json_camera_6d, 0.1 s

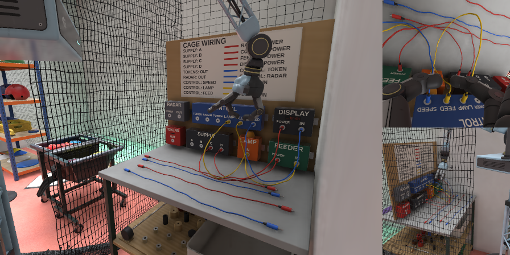R 202 -37 832, -13 91 40, -91 -27 31, 12, tips 0 -19 158, 30 125 157, 0 17 160, -30 125 157. Base. Camera 390, 0 -98 -22
{"arm": {"position": [0.202, -0.037, 0.832], "rotation": [-0.384, 0.321, -0.866, -0.914, -0.265, 0.307], "gripper": 0.012, "thumb": [0.000, -0.019, 0.158], "index": [0.030, 0.125, 0.157], "middle": [0.000, 0.017, 0.160], "ring": [-0.030, 0.125, 0.157]}, "base": [0.000, 0.000, 0.000]}

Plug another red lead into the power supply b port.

{"arm": {"position": [0.148, -0.025, 0.836], "rotation": [-0.244, 0.329, -0.912, -0.959, -0.223, 0.175], "gripper": 0.012, "thumb": [0.000, -0.020, 0.158], "index": [0.030, 0.125, 0.156], "middle": [0.000, 0.017, 0.160], "ring": [-0.030, 0.125, 0.157]}, "base": [0.000, 0.000, 0.000]}
